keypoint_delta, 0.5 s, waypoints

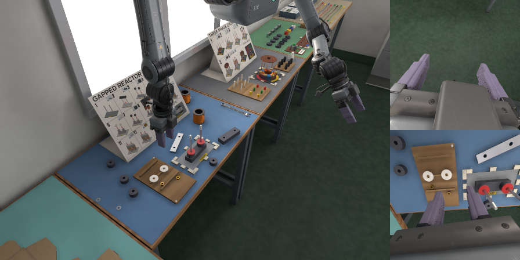R -112 641 678, 0 100 0, 49 0 87, 43. L 633 625 799, 52 71 -48, -68 0 -73, 94. Base. Camera 799, -1 66 75, 100 1 0

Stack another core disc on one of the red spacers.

R333589433507500492492500509 L500500500
